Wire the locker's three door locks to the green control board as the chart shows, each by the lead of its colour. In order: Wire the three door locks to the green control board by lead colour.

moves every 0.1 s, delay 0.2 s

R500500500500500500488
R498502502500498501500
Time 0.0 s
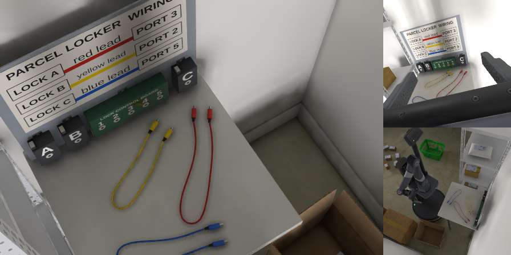C565 R573737309439507579579497561110e545680247

R494504506499495503482
R486509513497491505500
R478515520496487507485
R470520528494484507500
R465524533492484506485
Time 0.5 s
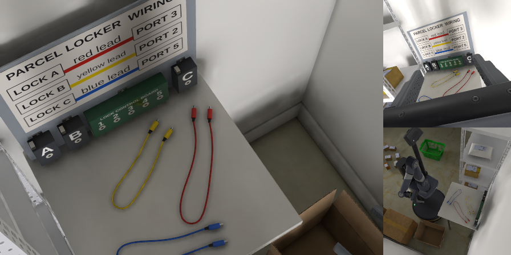C565 R568740313431506572572503569082e550680248

R461526535491487503500
R459527536490491499484
R458528537489495496500
R458528536489499494484
R459528536490502492500
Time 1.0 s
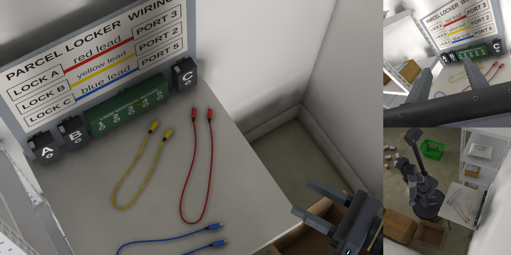C565 R548754332415511552553520582050e561682262

R460527535490504491489
R462527534490507490500
R463526533490510489500
R464525532491511490500
R465525531491513490500
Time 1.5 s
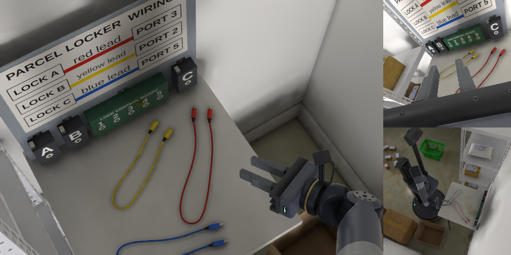C565 R529767350420531552560526576030e556684271

R467526530491514489500
R468525529492515490500
R469524528493517490500
R471523526493518490500
R472524526494519491500
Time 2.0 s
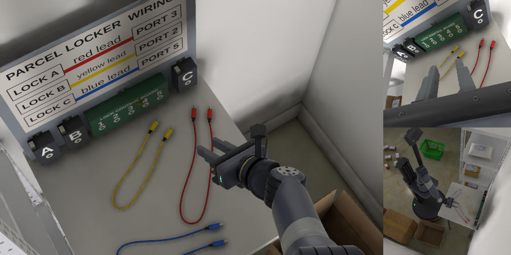C565 R508783370444555562582525552030e545686279

R472524526495521491500
R474524524495522491500
R474523523496523492500
R475523523498523492500
R477524522499524493500
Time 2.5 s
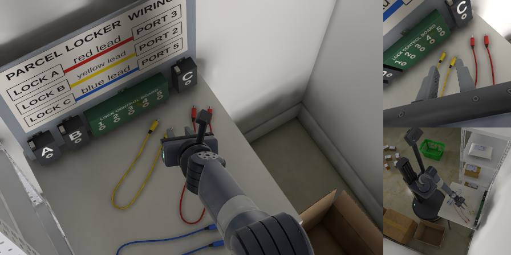C565 R493796385480569569598513515030e529693290

R479525520500524494500
R480526518500523495500
R484525513500519496500
R488525510501514497500
R492520506501509499500
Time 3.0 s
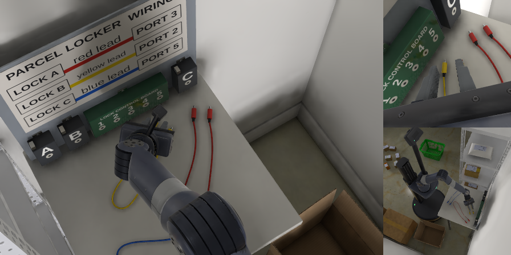C565 R481811397518571568596502472030e508711304

R497514503500504499500
R500507501
R501503500
hold
hold
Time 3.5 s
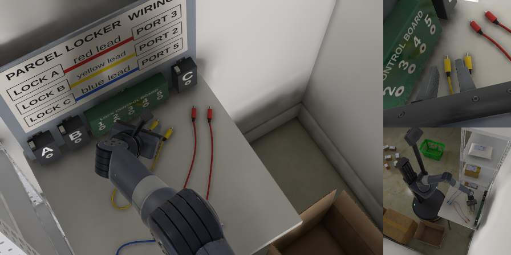C565 R478819399528571565592500461030e500723309

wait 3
R502498499
R502497499
hold
hold
R501500500
R502501503
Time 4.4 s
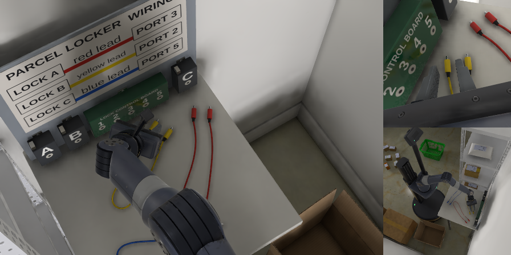C565 R478819399527571565592500462030e500723309

R502503506
R502508508
R502512508500501501500
R502512506
R501511502500501500500
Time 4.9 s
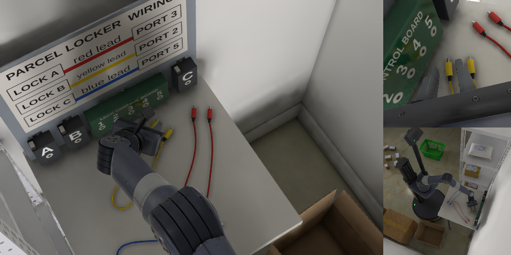C565 R478821402527571565592500462030e500725311

R501509500
R501507500
R501505500
R501503499
hold
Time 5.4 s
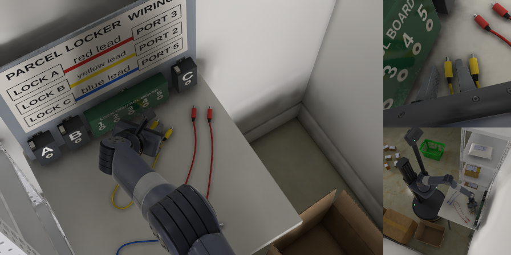C565 R479827404528571565592500460030e499730314

hold
R501499499500500500470
hold
hold
hold
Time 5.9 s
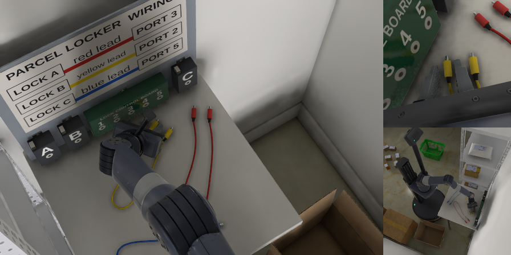C565 R479828404528571565592500460022e499731314

R501499500
hold
hold
R501495499
R501491499
R501484499
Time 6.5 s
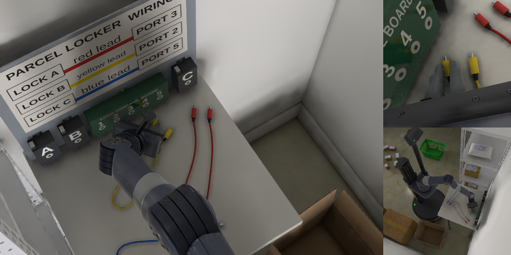C565 R479828404528571565592500460011e499731314

R501480500
R500483500
R501488500
R501494499
hold
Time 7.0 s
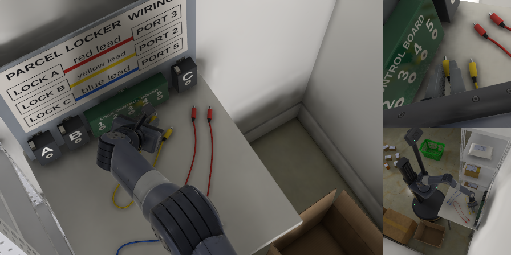C565 R479821404528571565592500460011e500726312

hold
hold
R500493499500498500500
R498487497499496500500
R494484491498490498500
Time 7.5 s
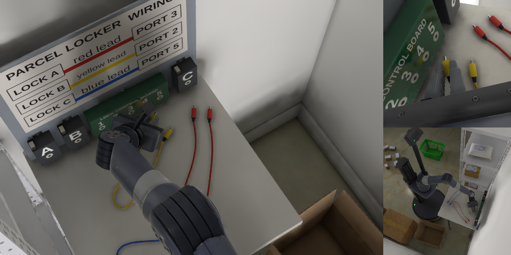C565 R479819404528571565592500461011e500726311

R489486485498483496500
R485489483498476494500
R483494484497472493500
R484499486497472493500
R485502488499473494500
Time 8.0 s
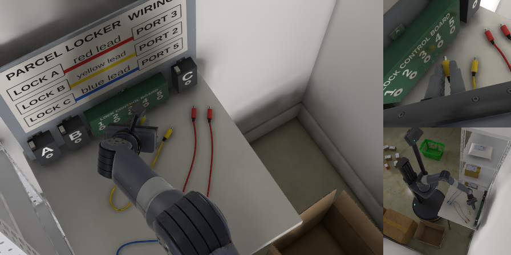C565 R472813397513572569599491491011e502717306

R487504492500475494500
R489504495500478495500
R492505498500482496500
R493505500500486496500
R494505503501490497500
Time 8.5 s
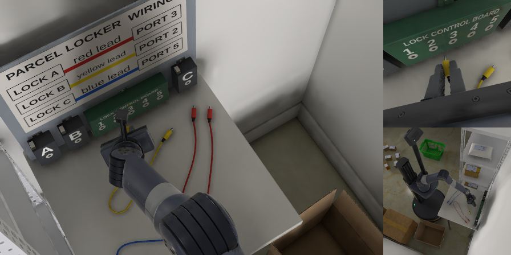C565 R464814393489573568591480536011e505713304

R495504504501493499500
R497503504500496500500
R498501504
R499500502
hold
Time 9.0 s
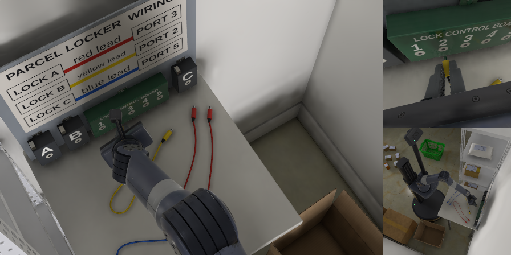C565 R461817395482573566584476549011e505715307

hold
hold
R500498502
R499498504500499500500
R498498505
R498498504
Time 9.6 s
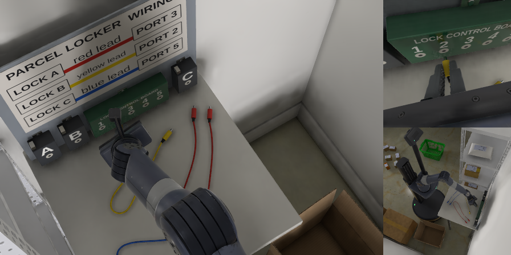C565 R461817396482573566584476549011e505716307

R498499504
R497499505
R497499506
R496499506
R496499506
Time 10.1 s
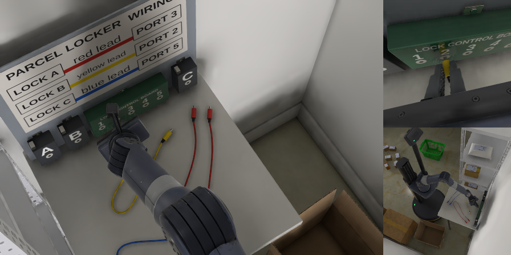C565 R459817399482573566584476549011e504718308

R496499507
hold
hold
R500499501
R501499498
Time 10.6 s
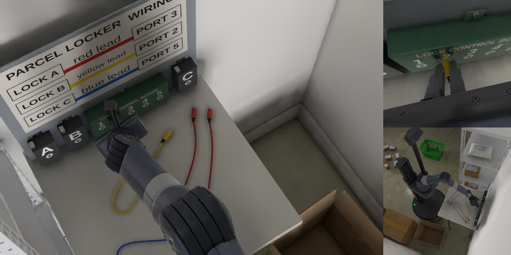C565 R459817400483574565584476549011e504719309

R502499498
hold
hold
R501499498500500500511
hold
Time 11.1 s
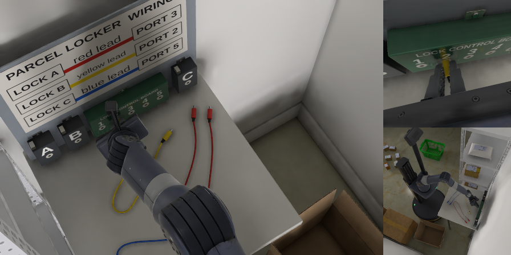C565 R459817400482573566584476549011e504718309

hold
hold
R503496497500500500508
R505490494
R510482489500503501500
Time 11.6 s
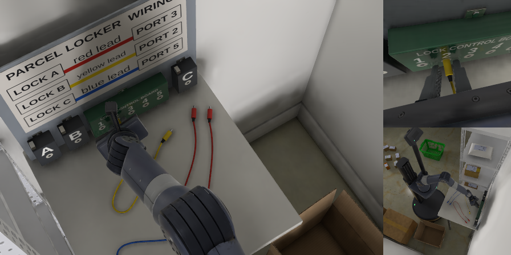C565 R459817399482573566583476550027e504718309

R516475483499507502500
R520473483499513503500
R521478487499520505500
R522486492500526506500
R523491496500529506500
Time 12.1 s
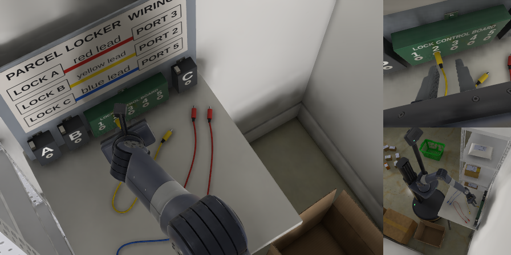C565 R466806392489573568591480537030e508709302

R524496500501531507500
R525502502502531507500
R525509503503530506500
R524514505503528506500
R521520505503523504500
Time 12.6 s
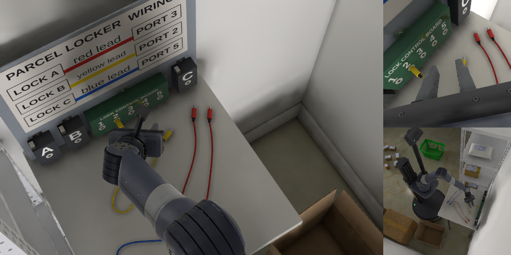C565 R478804391517572567598493483030e507708300

R516524504502515502500
R510523502502508501500
R505517501501503501500
R502509500
R502503499
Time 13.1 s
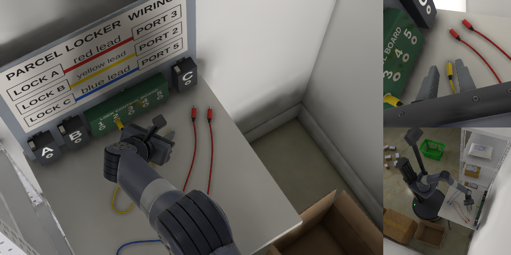C565 R486815394533571562589500454030e503717306

hold
hold
hold
R501502502
R501506505
R501511507
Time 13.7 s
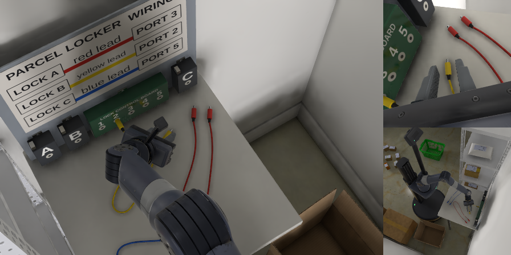C565 R487818394533571562588500453030e503718307

R501514506
R501514504
R501513501
R501510500
R501507499
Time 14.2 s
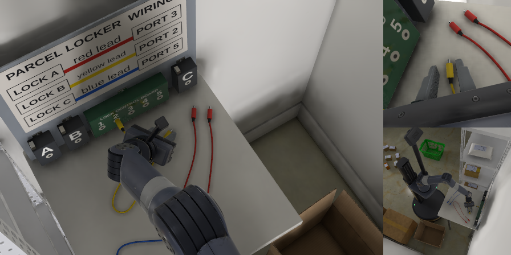C565 R487825397533571562588500453030e502723311

R501504499
R501502499
hold
hold
R501499500500499500470
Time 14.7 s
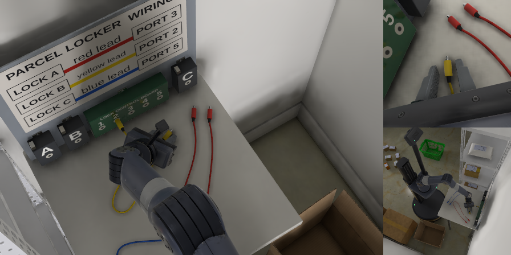C565 R487828397533571562588500453030e501726312

hold
hold
hold
hold
hold
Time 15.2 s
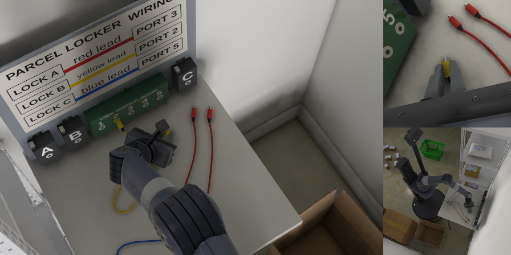C565 R487828397533571563589500454012e501726312

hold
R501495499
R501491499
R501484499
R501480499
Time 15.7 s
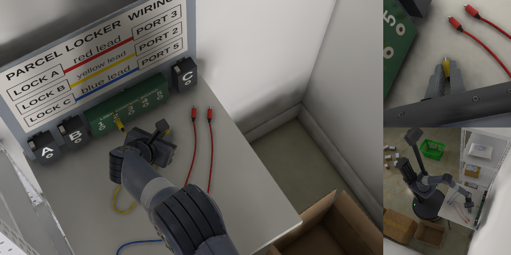C565 R487827397533571563589500454011e501726312

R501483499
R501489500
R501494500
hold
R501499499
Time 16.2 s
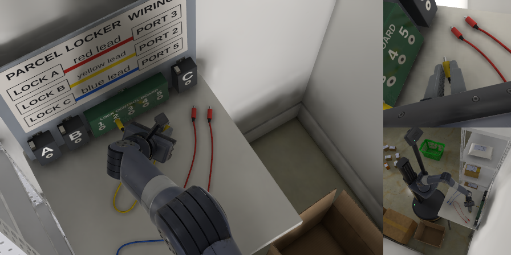C565 R487820397533571563589500454012e503721310

hold
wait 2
R500493499
R498486497500499500500
R490478491499495500500
R481474484498491500500
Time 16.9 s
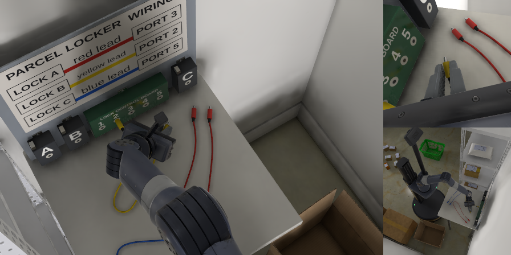C565 R486818397533571563589500454011e503720309

R469475478496485500500
R462482474495480499500
R458490473494476498500
R459496475494475498500
R461501479495475498500
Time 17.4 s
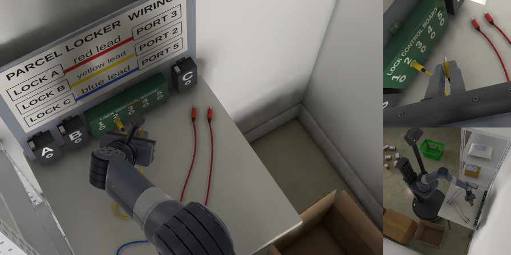C565 R471806387517574565598496479011e503710300

R464505483495476498500
R467508487495477497500
R472509492496479497500
R477510497497482498500
R481510500497485498500
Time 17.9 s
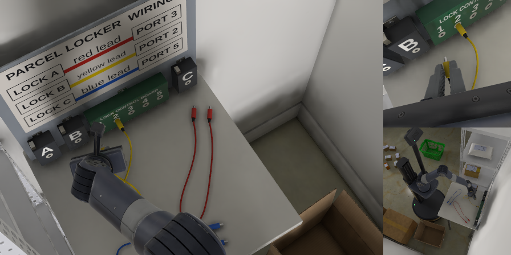C565 R450809378493580559596490525011e500709295

R485510503498488498500
R488508506499490498500
R491508509499493499500
R492506510499496500500
R495504508
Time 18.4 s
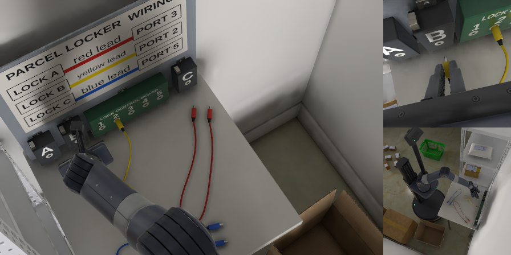C565 R440815380483583553587488548011e497715299

R498501504
R500499502
hold
hold
R501499499
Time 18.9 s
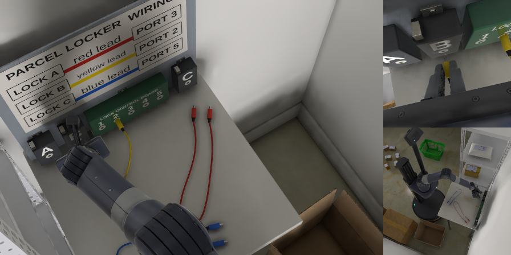C565 R438816383482584552586488550011e495719302

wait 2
R499498502
R498498505
R498498505
R499499504
R497498506
R496499509
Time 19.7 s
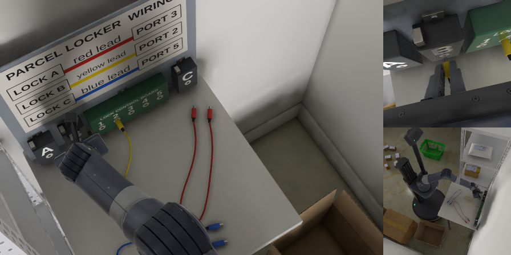C565 R437816385482584552586488550011e495720303

R496499508
hold
R498498503
R499498502502499502511
hold
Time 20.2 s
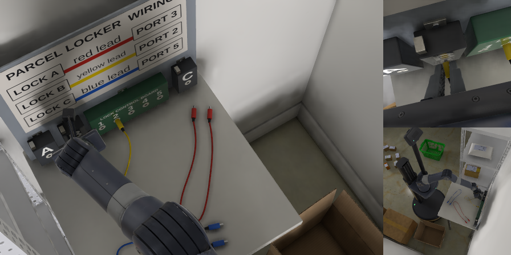C565 R436816387483584551586488550011e494722304

hold
hold
R502499499
R503499498
R503498496
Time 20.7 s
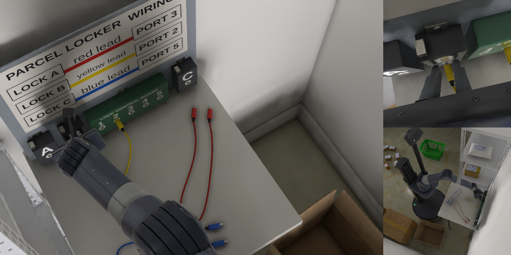C565 R435816387481583552586488550022e494722304

hold
hold
hold
R502499499500500500478
hold
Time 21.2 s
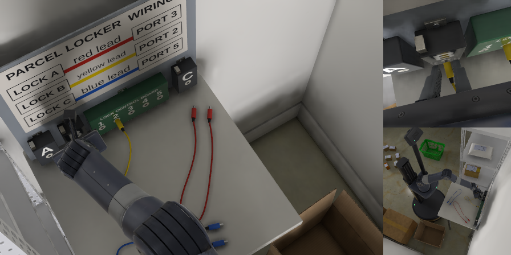C565 R436816387481583552586488550022e495721304

R501499500
hold
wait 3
R500499501
R499499502
R498499504
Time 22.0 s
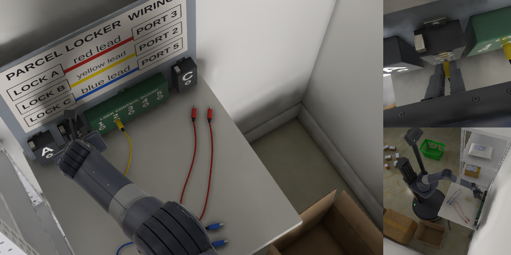C565 R436816386481583552586488550011e495721304

R498499505
hold
R499498503
R500498500502500501500
R501498499
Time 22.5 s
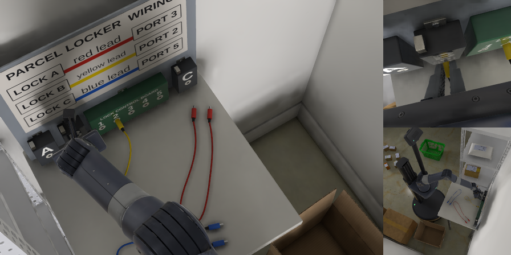C565 R436816386482584551586488550011e494722304

hold
hold
R500499501
R499499503
R498499504
R498499505
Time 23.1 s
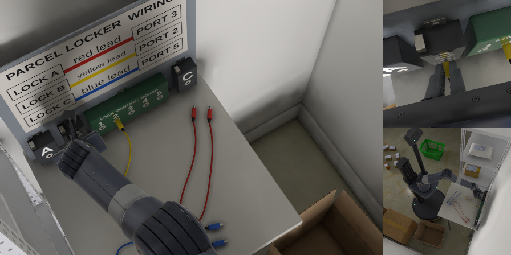C565 R436816386482584552586488550011e494721304

R497499506
R496499507
hold
hold
R498498505
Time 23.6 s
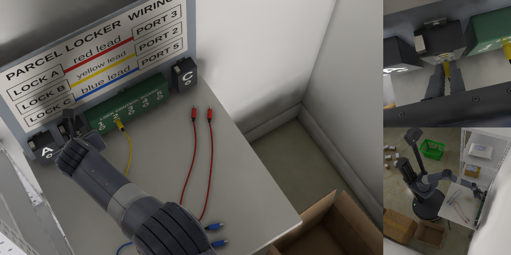C565 R436816386483585551586488550011e494722304

R499498503
R500498502
hold
hold
R500498501496500498500
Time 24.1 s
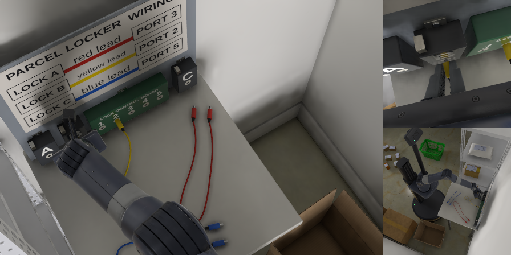C565 R436816386482584551586488550011e494722304

R500497499492499495500
R500498499494499496500
hold
R500499501
R499499502
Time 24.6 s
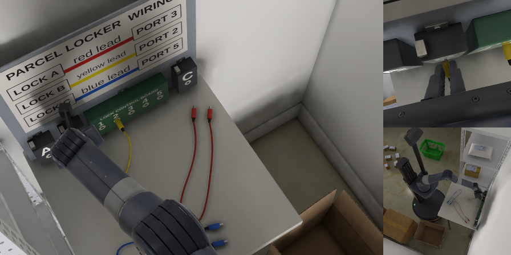C565 R436816386486589544585487551011e494724305

R498499504
R497499505
R496499506
R496499506
R496499506
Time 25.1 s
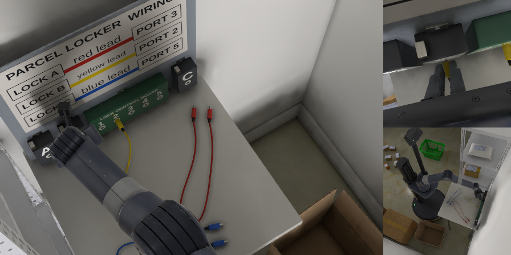C565 R436816387487589543585487551011e493725306

R498499503
R500499501
R501499499
R501498498
hold
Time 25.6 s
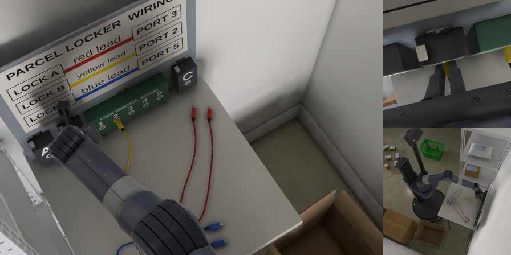C565 R436816388487589544585487551011e493726306

hold
R501498498500500500511
hold
hold
hold
R503497498500500500508
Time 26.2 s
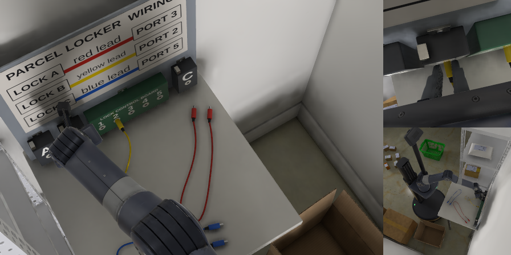C565 R435816387486589544585487551022e493725305

R505491494
R512482491500501501500
R523473488501504502500
R536472493503509504500
R548478504506514506500
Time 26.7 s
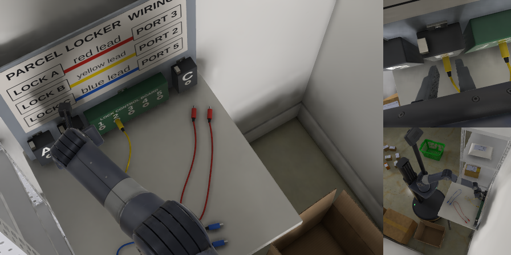C565 R438812385486589544585488551030e495720303

R555487514507517507500
R556493520507517506500
R556498524507517505500
R556502526507516505500
R555505528508515504500
